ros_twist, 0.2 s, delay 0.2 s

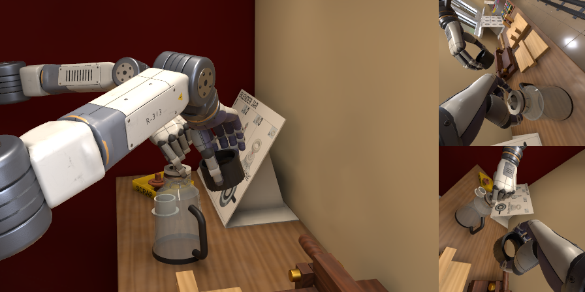R 555 -409 258, 29 -11 -95, 71 70 13, 63, tips 16 9 125, 21 87 125, 5 87 125, -12 80 122, -28 82 109. L 604 -216 196, 35 -13 -93, 33 94 0, 35, tips 15 -12 124, 15 -79 125, 7 -45 63, -10 -42 56, -22 -42 51. Base. Camera 12 -1028 541, 63 72 -29, 75 -66 -2

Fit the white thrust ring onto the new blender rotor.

right_twist: {linear: {x: 0.000, y: 0.000, z: 0.000}, angular: {x: 0.00, y: 0.00, z: 0.00}}
right_gripper: {position: 0.048}
right_thumb: {thumb_x: 0.000, thumb_y: 0.000, thumb_z: 0.000}
right_index: {index_x: 0.000, index_y: 0.000, index_z: 0.000}
right_middle: {middle_x: 0.000, middle_y: 0.000, middle_z: 0.000}
right_ring: {ring_x: 0.000, ring_y: 0.000, ring_z: 0.000}
right_little: {little_x: 0.000, little_y: 0.000, little_z: 0.000}
left_twist: {linear: {x: 0.001, y: -0.009, z: -0.003}, angular: {x: 0.00, y: 0.00, z: 0.00}}
left_gripper: {position: 0.020}
left_thumb: {thumb_x: 0.000, thumb_y: 0.000, thumb_z: 0.000}
left_index: {index_x: 0.000, index_y: 0.000, index_z: 0.000}
left_middle: {middle_x: 0.000, middle_y: 0.000, middle_z: 0.000}
left_ring: {ring_x: 0.000, ring_y: 0.000, ring_z: 0.000}
left_little: {little_x: 0.000, little_y: 0.000, little_z: 0.000}
cmd_vel: {linear: {x: 0.000, y: 0.000}, angular: {z: 0.00}}
